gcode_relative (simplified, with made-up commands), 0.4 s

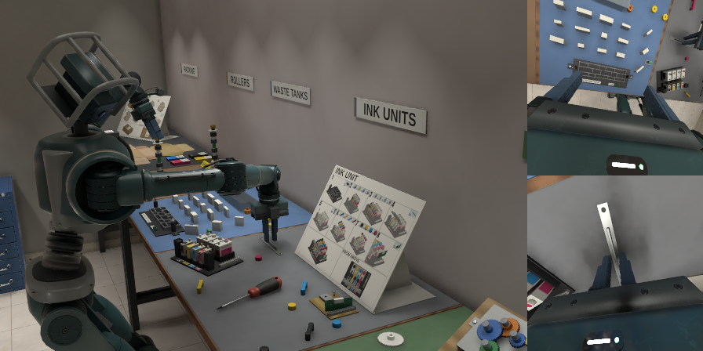R 559 -32 31, 0 1 -100, 100 -3 0, 16. L 316 387 319, 33 -16 -93, -2 -99 16, 110. Base. Camera -112 -1585 703, 38 89 -27, 92 -40 -4

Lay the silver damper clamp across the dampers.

T1 G91 G1 X0.0 Y-0.1 Z-10.3
